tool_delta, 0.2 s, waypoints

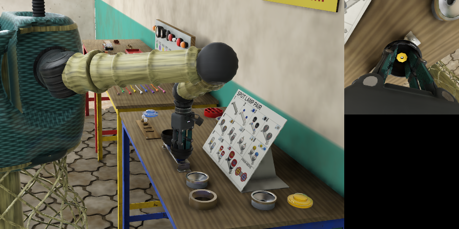R 59 673 1646, 1 100 1, -71 1 -70, 30. Base. Camera 751, 1 31 95, 100 -3 0

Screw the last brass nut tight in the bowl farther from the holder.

R501499500500500407500 B500500500
